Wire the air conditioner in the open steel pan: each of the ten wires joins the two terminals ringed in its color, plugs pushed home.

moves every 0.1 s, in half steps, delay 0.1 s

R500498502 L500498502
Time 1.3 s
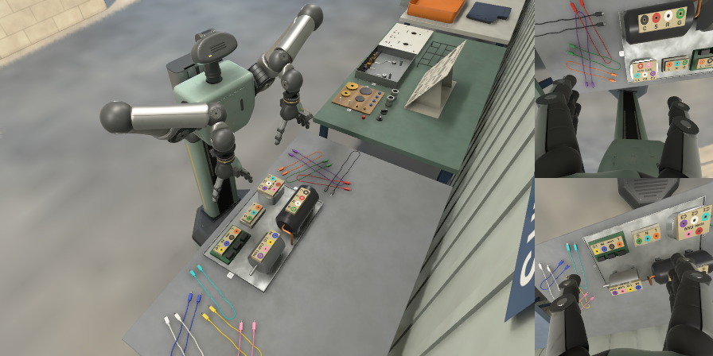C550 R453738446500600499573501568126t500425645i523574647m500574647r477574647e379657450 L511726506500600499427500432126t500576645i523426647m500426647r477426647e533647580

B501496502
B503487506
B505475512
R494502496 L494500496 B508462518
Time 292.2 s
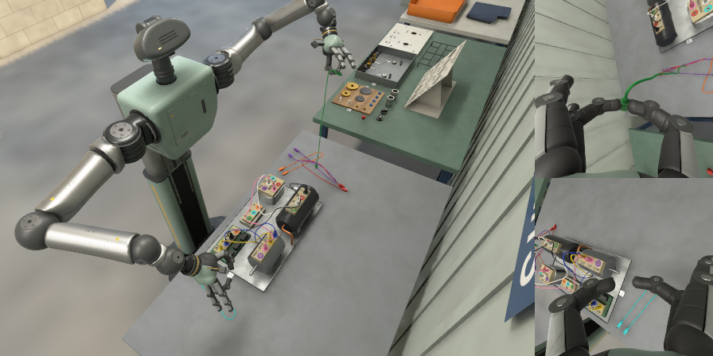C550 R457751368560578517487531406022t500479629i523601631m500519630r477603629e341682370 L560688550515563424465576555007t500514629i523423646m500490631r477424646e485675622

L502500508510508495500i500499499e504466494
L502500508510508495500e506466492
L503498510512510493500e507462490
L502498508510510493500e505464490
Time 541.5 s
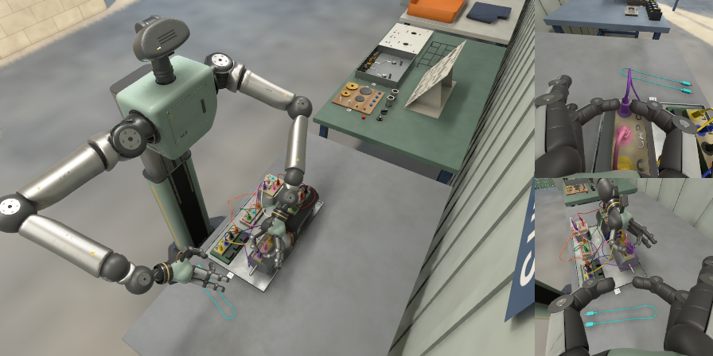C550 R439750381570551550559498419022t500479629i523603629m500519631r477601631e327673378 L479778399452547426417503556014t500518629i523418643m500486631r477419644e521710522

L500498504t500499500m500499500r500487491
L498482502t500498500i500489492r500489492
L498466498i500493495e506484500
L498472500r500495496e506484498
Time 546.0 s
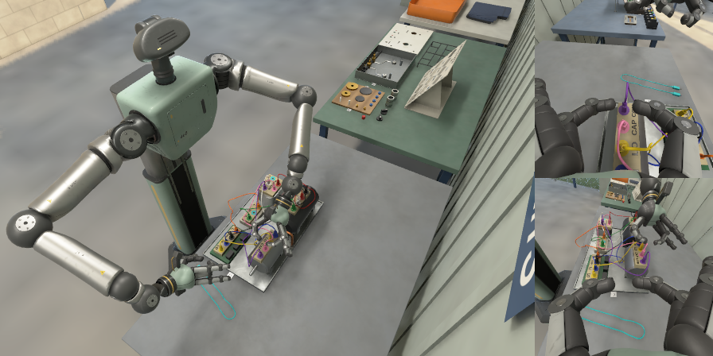C550 R435755384557539572582472450022t500479629i523603629m500519631r477601631e334685373 L483764405452546425417503556021t500520629i523397629m500482631r477397629e526701530

R493510510490466471500 L540434568502500498500
R493510510490468471500 L541440586504500496500
R493510510490470471500 L536452604504500496500
R491510513490470471500 L535464616504500496500e494464611
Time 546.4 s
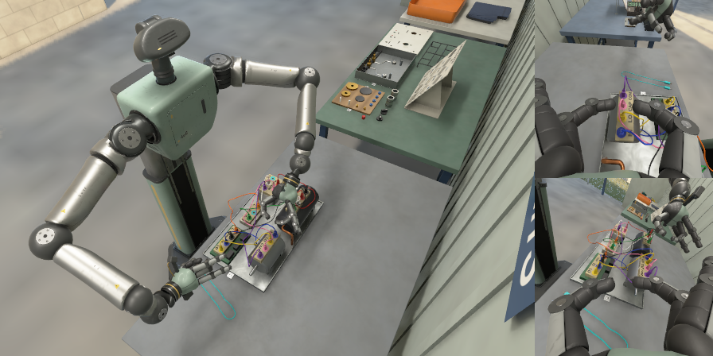C550 R433757385546533583583451473022t500479629i523603629m500519631r477601631e345694369 L491751420453548426417504555021t500520629i523397629m500482631r477397629e529691547

R491508513490468471500e577504478 L533472624504498494500e485462615
R491508513490468469500e579492477 L533478626506498492500e477464616
R493510510490470467500e579482479 L531480626508500492500e466472612
R491512511490470467500e581472483 L531478624508500492500e456476611
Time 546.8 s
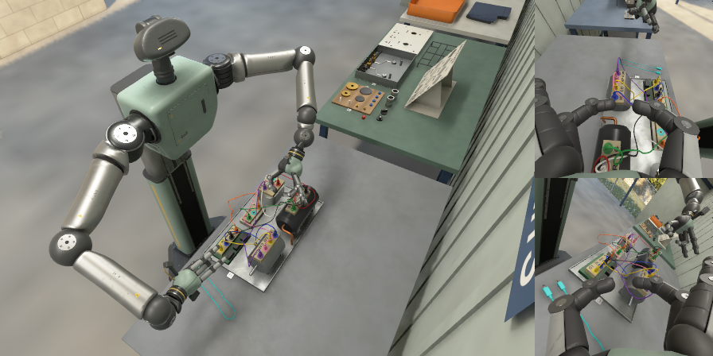C550 R431759387532528590571430497022t500479629i523603629m500519631r477601631e362694364 L499744449457553427416507554021t500520629i523397629m500482631r477397629e523681579

R489512511490468467500e585464487 L531480624508500492500e448482605
R487512511488468463500e575458488 L531480624508498492500e438488604
R485514511486466459500e564454494 L531478624507498490500
R483516515484462457500e556458497 L531478626509498489500
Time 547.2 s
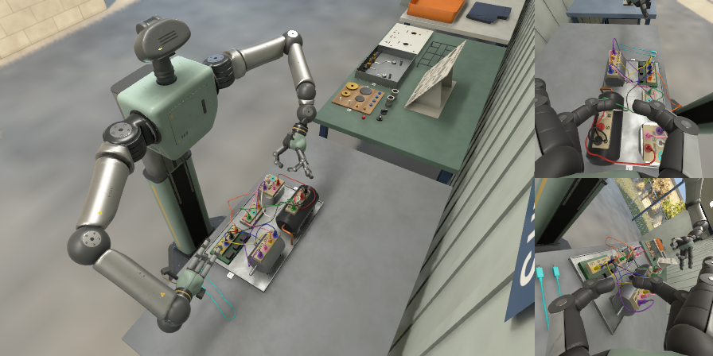C550 R429762389520528594552416514022t500479629i523603629m500519631r477601631e374688362 L505740473462559429416509553021t500520629i523397629m500482631r477397629e514679597

R481518515484462457500 L531480622509498489500
R481522513482462457500 L533480622509500489500
R481524513480460459500 L533478624509500489500
R481524515480456463500e528490504 L531478622507498490500
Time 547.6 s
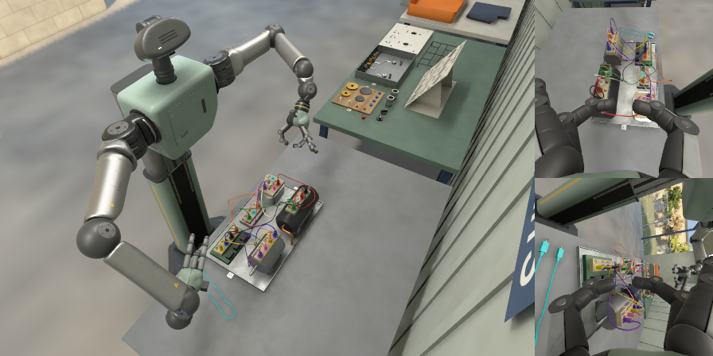C550 R425766391504536593515407535022t500479629i523603629m500519631r477601631e383681362 L512736500468566432415513552021t500520629i523397629m500482631r477397629e496681616

R479526517480452465500 L533478626509498489500
R477528517482450469500e530496504 L533480626509498489500
R479528515486448471500e538496506 L533478622507498490500
R481528515494448470500 L531480616508498492500e463480520
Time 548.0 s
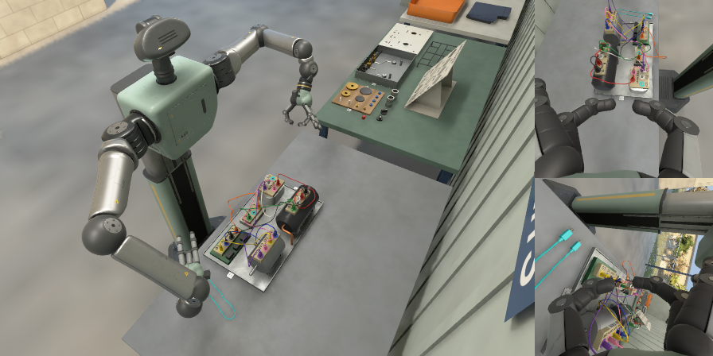C550 R420772394484549585477414545022t500479629i523603629m500519631r477601631e388678363 L519732527475572435415517551021t500520629i523397629m500482631r477397629e481685625

R481528515500448470500e545500507 L528482611508500492500e471458514
R481528513504450468500e532508504 L528482605508500492500e476448509
R481528513506452464500e516512501 L528480603508498492500e476448505
R482526509508454461500e504510502 L526480607508498492500e480438503
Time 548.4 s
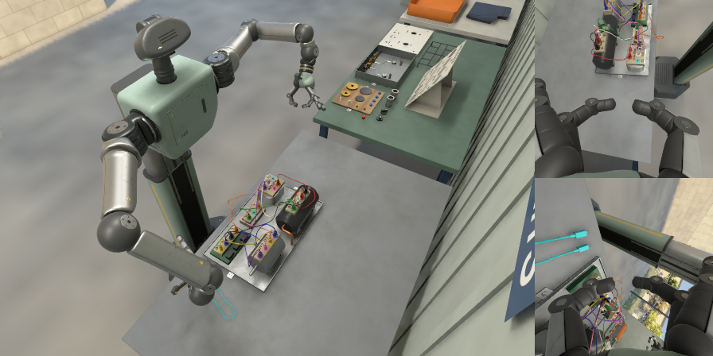C550 R415779397463557573439426527022t500479629i523603629m500519631r477601631e396679364 L526728554482577438416521550021t500520629i523397629m500482631r477397629e470676629

R484526509508456459500e496510498 L526480613508498492500e482426497
R486526509510458457500e482512497 L527480615506498494500e491420490
R488526507507460455500e472512496 L528480611506498494500e503422482
R488526507506460458500e470510494 L524482599e513428477
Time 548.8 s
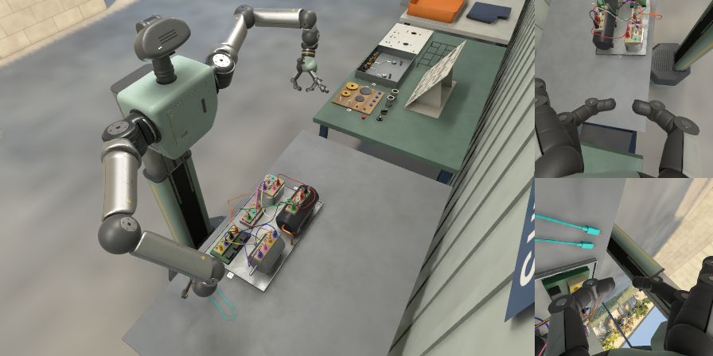C550 R412785399459564565415448497022t500479629i523603629m500519631r477601631e393682363 L532724579487580441416523550021t500520629i523397629m500482631r477397629e467659627

R488526507504458458500e468510496 L519484587504500496500e516432473
R490528505500454460500e472512496 L516488569504500496500e518442473
R492528502496452462500e476512497 L511490553e517456475
R492530504494450464500e488508499 L504494530502500498500e511474483
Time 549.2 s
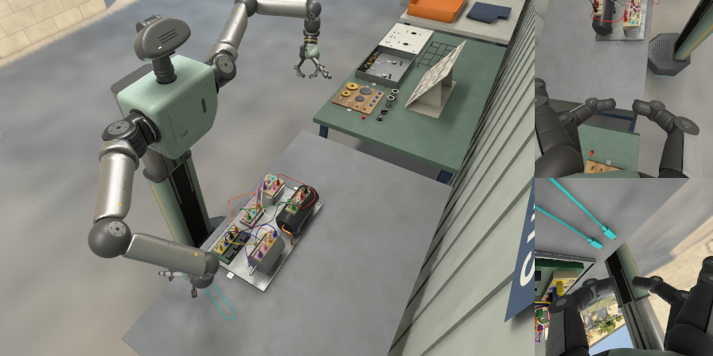C550 R411792399460575552409476466022t500479629i523603629m500519631r477601631e387684362 L537721596490582443417524550021t500520629i523397629m500482631r477397629e471647622

R494532504494450468500e494514498
R494534502493456476500e496518502
R492534502493468484500
R496522502496482492500
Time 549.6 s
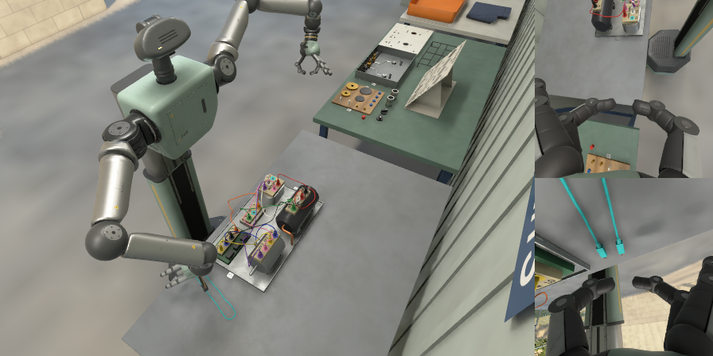C550 R410799400461585535423491437022t500479629i523603629m500519631r477601631e386687363 L537720598490582444417525550021t500520629i523397629m500482631r477397629e471645621

hold
L498498500
hold
hold
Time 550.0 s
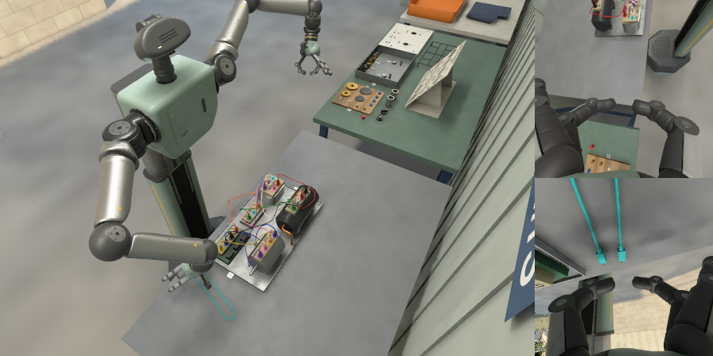C550 R410801400461586532426492433022t500479629i523603629m500519631r477601631e387687363 L537721598490582444417524550021t500520629i523397629m500482631r477397629e471645621

hold
R496500498 L496498498
L492498496
R496500498
hold
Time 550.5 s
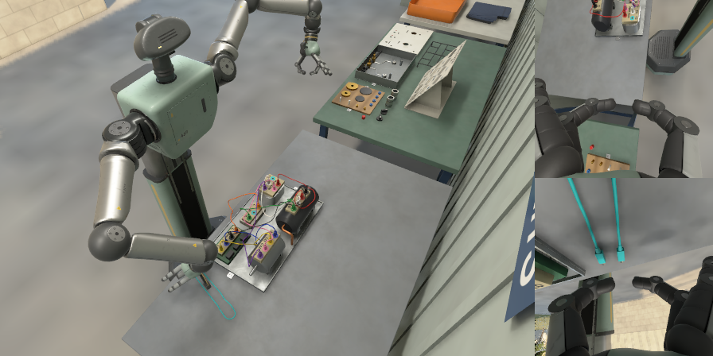C550 R409801400461586532426492433022t500479629i523603629m500519631r477601631e387687363 L537721598490582444417524550021t500520629i523397629m500482631r477397629e470645622

hold
hold
R498508498500502498500
R498518496500504498500e498518500
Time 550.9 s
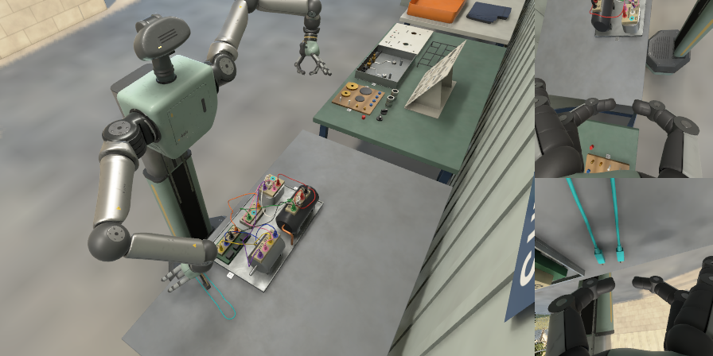C550 R409802399462586533426492434022t500479629i523603629m500519631r477601631e386688363 L537721598490582444417524550021t500520629i523397629m500482631r477397629e470645622

R498528496500504500500e496530502 L496498498
R498532498
R498532500502502500500
R498528500
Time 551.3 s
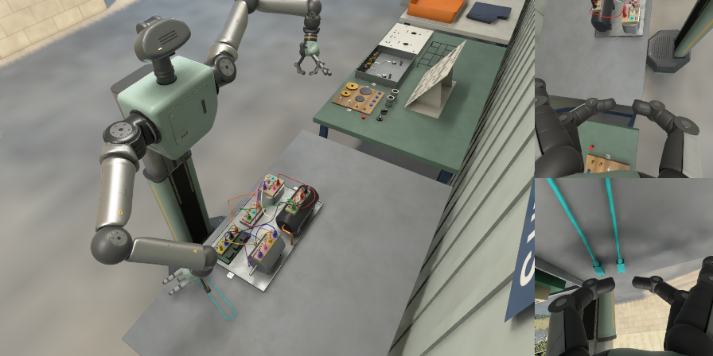C550 R409807399462586533424492435022t500479629i523603629m500519631r477601631e386692363 L536721598490582444417524550021t500520629i523397629m500482631r477397629e470646621

R498520500
R496510498498498500500
R487502491498492498500
R479500481500484498500
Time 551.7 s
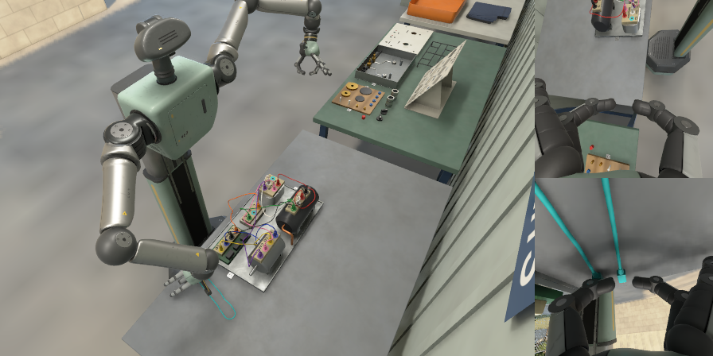C550 R409811399462586533425492434022t500479629i523603629m500519631r477601631e388695364 L536721598490582444417524550021t500520629i523397629m500482631r477397629e470646621

R475500475500478500500
R475500475500478500500
R485506487500486500500
R496512496
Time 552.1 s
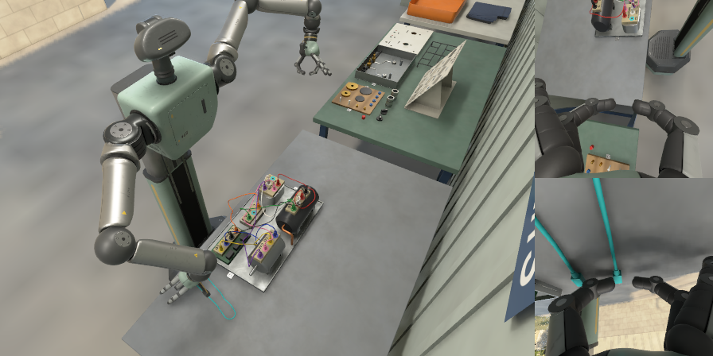C550 R404812394457586528436492424022t500479629i523603629m500519631r477601631e388694364 L536721598490582444417524550021t500520629i523397629m500482631r477397629e470646621

R500512502
R498508502
R498504500
hold
